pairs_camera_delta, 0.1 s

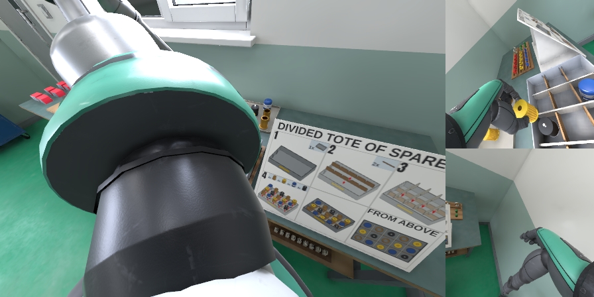R 462 167 -182, 9 64 76, 94 -31 15, 96, tips 15 -12 123, 21 106 124, 4 106 125, -13 107 122, -28 104 102. L 17 -116 602, 19 64 75, -97 -2 26, 21, tips 15 -22 124, 15 -70 125, 7 -45 62, -10 -43 56, -22 -42 51. Base. Head 71 48. Camera 533, -8 -64 -76

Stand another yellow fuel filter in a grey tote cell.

R: thumb thumb_x=+0 thumb_y=+0 thumb_z=+0 | L: position x=-17 y=+21 z=-16 rotation rx=+0.2 ry=+6.1 rz=+8.0 grip=-15 thumb thumb_x=+1 thumb_y=-12 thumb_z=-2 index index_x=+1 index_y=+11 index_z=-2 middle middle_x=+0 middle_y=+0 middle_z=+0 ring ring_x=+0 ring_y=+0 ring_z=+0 little little_x=+1 little_y=+0 little_z=+1
